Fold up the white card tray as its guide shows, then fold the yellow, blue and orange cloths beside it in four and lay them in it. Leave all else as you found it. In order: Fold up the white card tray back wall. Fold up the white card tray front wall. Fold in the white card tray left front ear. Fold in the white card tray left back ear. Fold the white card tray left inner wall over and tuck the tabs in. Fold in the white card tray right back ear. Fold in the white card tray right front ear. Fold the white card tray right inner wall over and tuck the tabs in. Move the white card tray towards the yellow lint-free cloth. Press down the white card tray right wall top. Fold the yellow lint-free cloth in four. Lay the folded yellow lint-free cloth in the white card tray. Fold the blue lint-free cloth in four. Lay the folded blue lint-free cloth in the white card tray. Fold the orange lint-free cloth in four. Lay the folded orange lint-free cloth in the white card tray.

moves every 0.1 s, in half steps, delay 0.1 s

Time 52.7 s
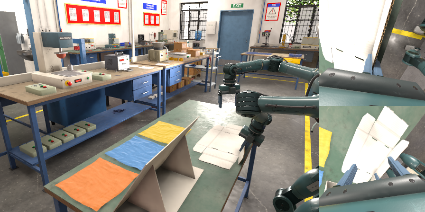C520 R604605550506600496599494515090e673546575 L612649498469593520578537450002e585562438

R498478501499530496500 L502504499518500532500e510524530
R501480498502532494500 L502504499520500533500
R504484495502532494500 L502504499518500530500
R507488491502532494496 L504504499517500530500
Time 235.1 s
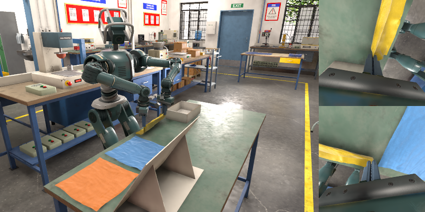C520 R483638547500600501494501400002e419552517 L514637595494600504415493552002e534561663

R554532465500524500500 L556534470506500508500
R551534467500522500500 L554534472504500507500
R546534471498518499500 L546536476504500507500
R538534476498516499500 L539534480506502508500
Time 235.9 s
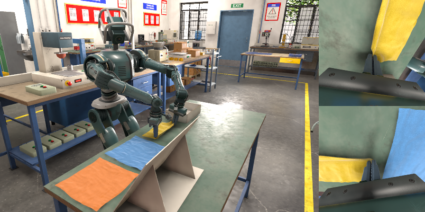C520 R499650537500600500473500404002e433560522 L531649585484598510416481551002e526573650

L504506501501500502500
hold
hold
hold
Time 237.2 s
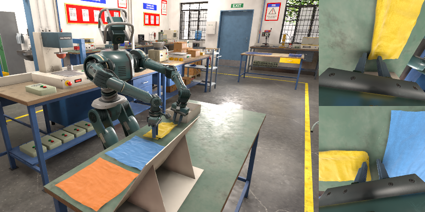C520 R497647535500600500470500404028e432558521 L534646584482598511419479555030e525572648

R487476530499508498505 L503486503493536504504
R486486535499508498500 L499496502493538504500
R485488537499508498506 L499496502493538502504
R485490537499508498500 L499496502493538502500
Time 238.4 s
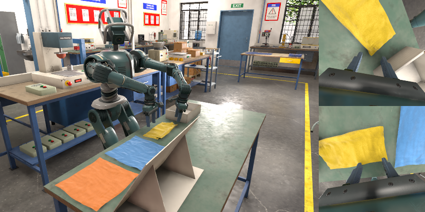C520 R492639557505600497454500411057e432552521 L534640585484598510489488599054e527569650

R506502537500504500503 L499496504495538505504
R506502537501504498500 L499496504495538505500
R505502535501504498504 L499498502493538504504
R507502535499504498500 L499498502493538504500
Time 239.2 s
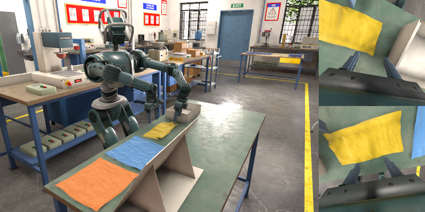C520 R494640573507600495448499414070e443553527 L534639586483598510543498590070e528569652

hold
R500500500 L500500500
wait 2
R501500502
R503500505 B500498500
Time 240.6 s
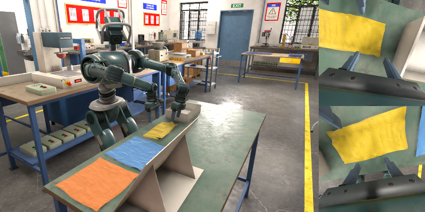C520 R495640576507600496448500415070e446554526 L530638580484598510552500585070e525568647

R515500527e523496521 B500484500
R517500528 B500484499
R517500528 B500484499
R517500528 B500484500
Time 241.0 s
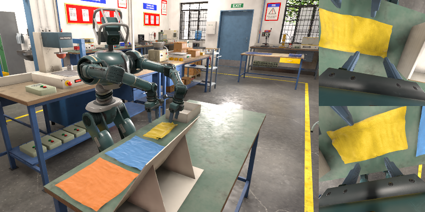C520 R495640576508600495448500415070e447554525 L527638574484598510552500585070e522569641

R517500528 B500484500
R516500525 B500485500
R514500523 B500486500
R514500523 B500487500
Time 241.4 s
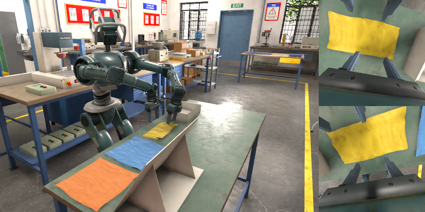C520 R495640576508600495448500415070e448555524 L523638569484598510552500585070e518569635

R512500522 B500488500
R511500520 B500489500
R510500515 B500491500
R507500512 B500493500
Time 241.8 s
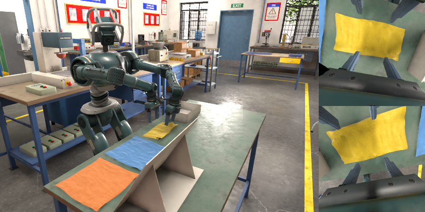C520 R495640576508600495448500415070e449556523 L520638564484598510552500585070e515569631

R506500510 B500494500
hold
R502500501
hold
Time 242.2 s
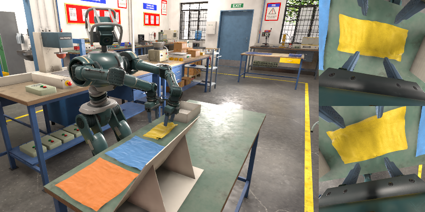C520 R495640575508600496448500415070e449556522 L519638562484598510552500585070e514569628

hold
hold
R510528488500494500500 L503532497502494501500
R518554480499490502500 L506560493502490501500
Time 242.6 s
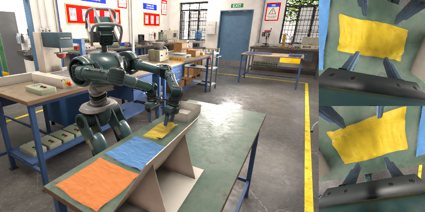C520 R495640576508600496448500415070e449556523 L519638562484598510552500585070e514569629

R518560480499492502500 L504564493
R512548487 L503546497501498498500
R505530495 L498528499
R502516499 L500516500
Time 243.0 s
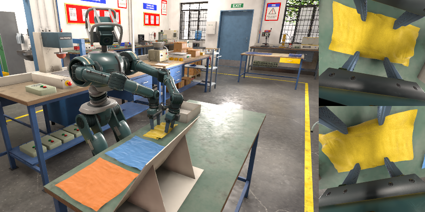C520 R498651572507600496452499412070e449563524 L520650561483598510548499588070e511576625

R500510500 L500512500
R500510500 L500510500
L500506500
hold
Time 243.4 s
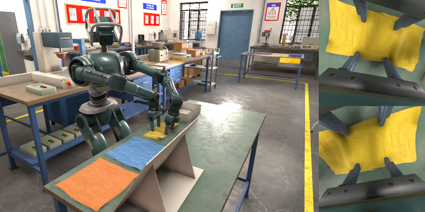C520 R499653572507600496452500412070e450565524 L520652561484598510548499588070e510577625

hold
R500508500500500500493 L499506502500500500493
hold
hold
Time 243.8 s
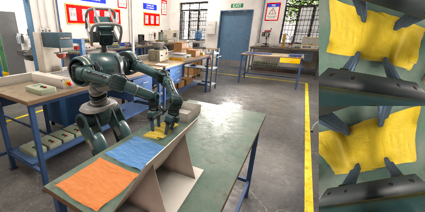C520 R499653572507600496452500412066e450565524 L520652561484598509548500588063e510577625

hold
R500508500500500500493 L501504502502500501493
hold
hold
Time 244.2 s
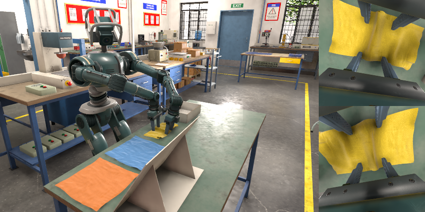C520 R499653572508600496452500412056e450565524 L520652561484598509548500588056e510577625

hold
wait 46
R499506498500500500493 L502504501502498499493
hold
R500506500500500500494 L501504502502500501500
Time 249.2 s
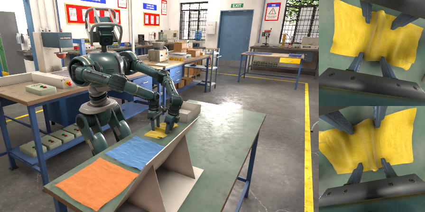C520 R499653572508600496452500412050e450565524 L520652561484598509548499588049e510577625

R500506500
hold
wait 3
R500506500500500500503
hold
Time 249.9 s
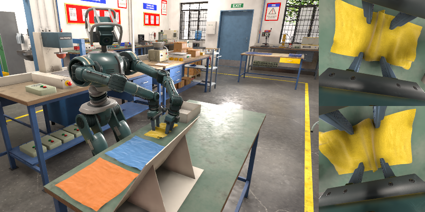C520 R499653572508600496452500412048e450565524 L520652561483598510548500588049e510577625

R498506499500500500497
hold
hold
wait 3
R500506500500500500503
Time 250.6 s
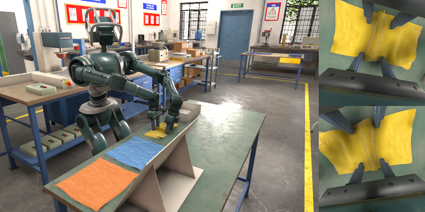C520 R499653572508600495453500412047e450565524 L520652561483598510548500588049e510577625

hold
hold
R499506498500502500497
hold
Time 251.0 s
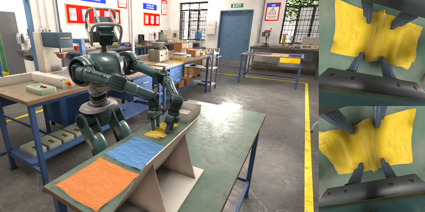C520 R499653572508600495453500412049e450565524 L520652561483598510548500588049e510577625

hold
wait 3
R500506500499500502503
hold
hold
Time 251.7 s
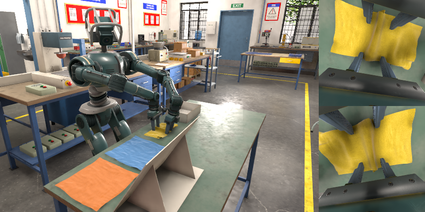C520 R499653572507600495452499412050e450565524 L520652561483598510548500588049e510577625

R499506498500500500497
hold
R500506500500500500500
R500506500
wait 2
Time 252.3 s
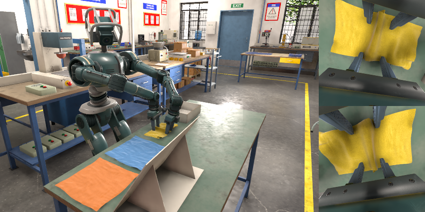C520 R499653572508600495452500412047e450565524 L520652561483598510548500588049e510577625

R498506499500500500503
hold
hold
R501506498500500500497
hold
hold
R501506498500500500509
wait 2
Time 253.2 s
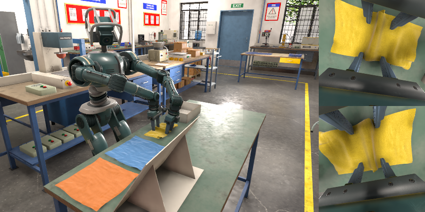C520 R499653572508600496452500412049e450565524 L520652561483598510548500588049e510577625

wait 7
R500506500500500500493 L501504502500500500493
hold
hold
R499506498 L502504501502500499500
hold
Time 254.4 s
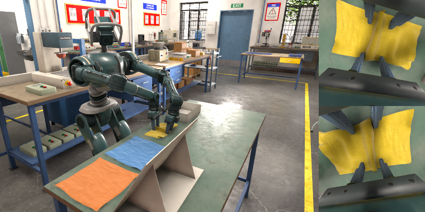C520 R499653572508600496452500412042e450565524 L520652561483598509548500588042e510577625

hold
hold
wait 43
R500506500500500500493 L500504500500500500493
hold
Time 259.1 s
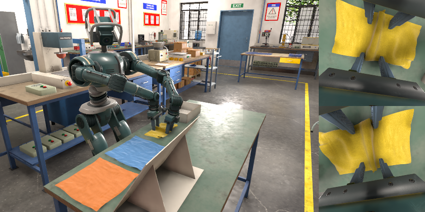C520 R499653572508600496452500412042e450565524 L520652561484598510548499588042e510577625

L501504502502498501497
L501504502502498501490
hold
L502504501500500500509
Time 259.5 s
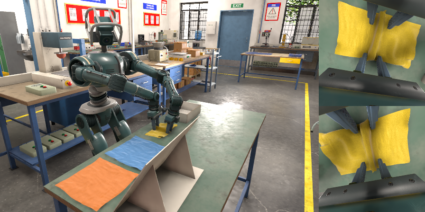C520 R499653572508600496452500412035e450565524 L520652561483598510548500588026e510577625

hold
hold
hold
hold
R499506498500500500493 L500504500502500501493
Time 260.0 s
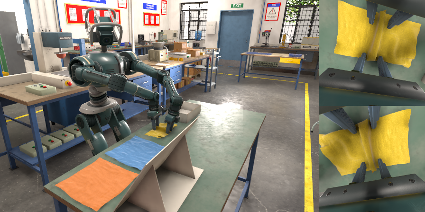C520 R499653572508600495453500412035e450565524 L520652561483598509548500588034e510577625

hold
hold
R500506500 L499504502
R500506500499500502493 L499504502501500498493
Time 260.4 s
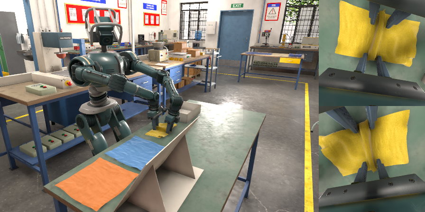C520 R499653572508600495453500412028e450565524 L520652561483598510548499588028e510577624

hold
hold
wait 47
R498504499500502500493 L501502502500500500493
hold
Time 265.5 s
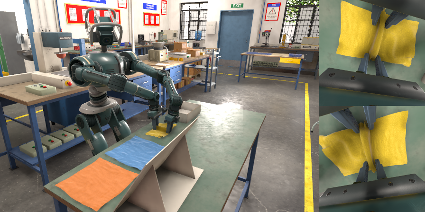C520 R499653572507600495453499412021e450565524 L520652561484598510548499588021e510577625

R500504500500500500496
hold
R501504498500500500495 L500502500502500501495
hold
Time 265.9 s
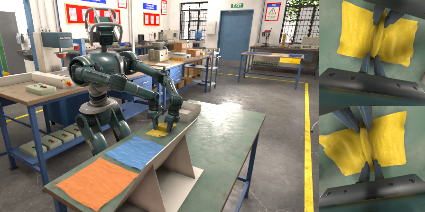C520 R499653572507600495452499412013e450565524 L520652561484598510548499588014e510577625

L501504498499500502497
hold
R498504499500500500497 L500502500500500500505
hold
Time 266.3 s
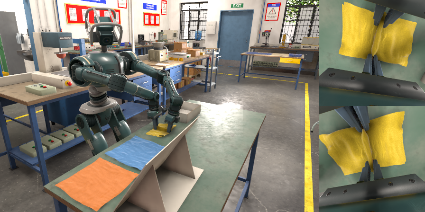C520 R499653572507600495452500412010e450565524 L520652561483598510548499588004e510577625

R501504498500500500497 L500502500500500500497
R501504498500500500497
R500504500500500500497
hold
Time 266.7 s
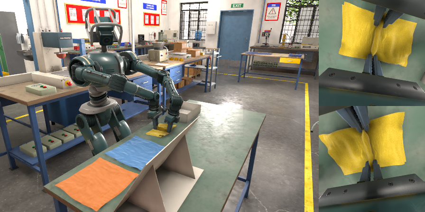C520 R499653572508600496452500412009e450565524 L520652561484598510548499588003e510577625

hold
L500502500500500500497
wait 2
R498496499 L500494500500500500504
R498486499 L500484500
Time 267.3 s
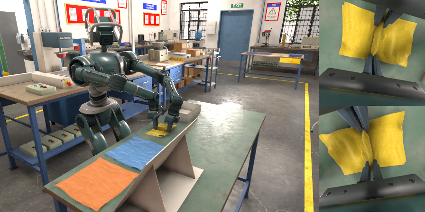C520 R499653572508600495452500412009e450565524 L520652561484598510548499588003e510577625

R500464500500502500497 L501464498500502500500e508474502
R499446504500504500500 L500448500
R499440504500504500500 L500440500500502500500
R501440504500504500500 L498440501500504500500
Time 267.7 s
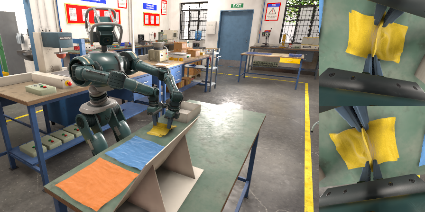C520 R498645572508600495451500413009e449561523 L520644561484598510549499587003e512573626

R500436506500504500500 L498436501500506500500
R500434508500504500500 L499434504498506501500
R502434509500506500500 L499434504498504501500e511462513
R502438509 L499438504499504502500e507460506
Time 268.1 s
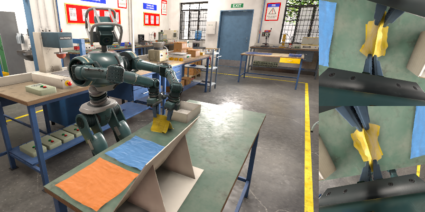C520 R499631574508600495448500414009e448553522 L519630562484598510552500585003e514566629

R500462506500502500500 L499460502e503476505
R499488502
L500500500
R500500500
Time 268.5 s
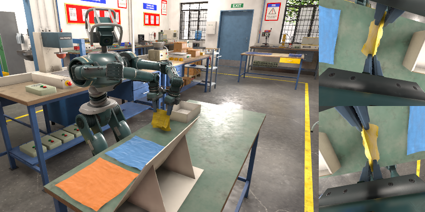C520 R499624574508600495447500415009e447549522 L519623562483598510553501585003e515561630

hold
hold
hold
L499502498
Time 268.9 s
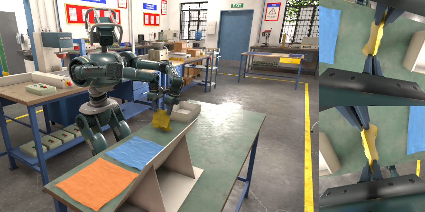C520 R499624575508600495447500415009e447549522 L519623562483598510553501585003e515561630

hold
hold
hold
hold
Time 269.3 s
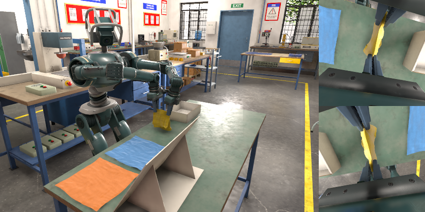C520 R499624575508600495447500415009e447549522 L519624562483598510553501585003e515561629

hold
hold
hold
hold
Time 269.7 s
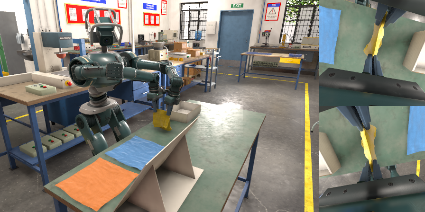C520 R499624575508600495447500415009e447549522 L519624562483598510553501585003e515561629

hold
hold
R507504506e506498508 L506506508
R515510515e515504519 L515510515
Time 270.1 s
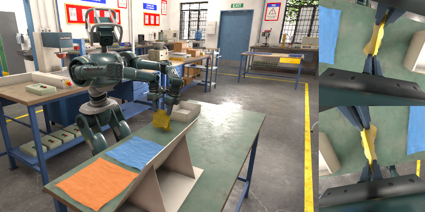C520 R499624575508600495447500415009e447549522 L519624562483598510553501585003e515561629

R518512518e517506521 L518512518
R516512517 L518512516
R509506511 L509508511
hold
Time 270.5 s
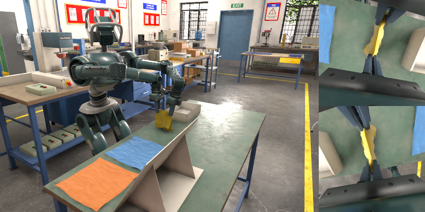C520 R502627578507600495447500415009e451550526 L522626565483598510553501585003e516562632

R500500500 L500500500
hold
hold
hold
